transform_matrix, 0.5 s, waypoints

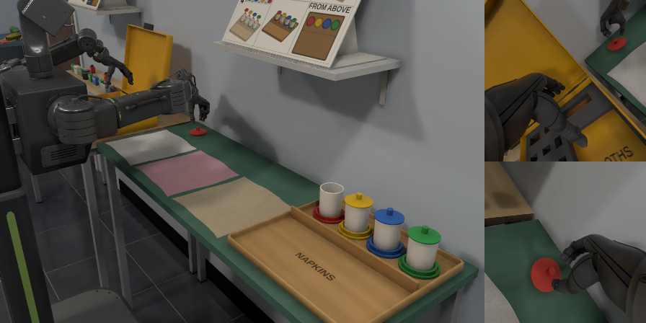R 622 164 60, 0 0 -100, 94 34 -1, 35, tips 12 15 104, 20 64 105, 6 63 105, -9 34 55, -18 32 50. L 415 405 182, 0 0 -100, -100 0 0, 81, tips 13 10 103, 18 -89 104, 3 -90 105, -11 -90 102, -24 -88 86. Base. Camera -226 -1321 645, 53 74 -41, 81 -58 0
right matrix: -0.344 0.939 -0.005 0.622 0.939 0.344 -0.004 0.164 -0.002 -0.006 -1.000 0.060; gripper: 0.035; thumb: 0.012 0.015 0.104; index: 0.020 0.064 0.105; middle: 0.006 0.063 0.105; ring: -0.009 0.034 0.055; little: -0.018 0.032 0.050
left matrix: 0.000 -1.000 -0.002 0.415 -1.000 0.000 0.000 0.405 0.000 0.002 -1.000 0.182; gripper: 0.081; thumb: 0.013 0.010 0.103; index: 0.018 -0.089 0.104; middle: 0.003 -0.090 0.105; ring: -0.011 -0.090 0.102; little: -0.024 -0.088 0.086
base: 0.000 0.000 0.000

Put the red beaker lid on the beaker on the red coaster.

right matrix: -0.344 0.939 -0.001 0.623 0.939 0.344 0.004 0.168 0.004 0.001 -1.000 0.030; index: 0.020 0.063 0.105; middle: 0.006 0.063 0.106; ring: -0.009 0.034 0.054; little: -0.017 0.032 0.050
left matrix: 0.000 -1.000 -0.002 0.415 -1.000 0.000 -0.001 0.405 0.001 0.002 -1.000 0.182
